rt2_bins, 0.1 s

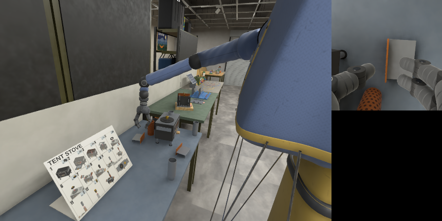R 857 -359 139, -3 13 -99, 97 25 0, 37, tips 0 -30 176, 15 29 178, -15 29 178. Base. Camera 182 664 721, 39 -85 -34, -90 -43 5

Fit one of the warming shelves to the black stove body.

0 128 128 121 128 128 128 207 128 130 128 128 126 128 128 126 128 128 128 128
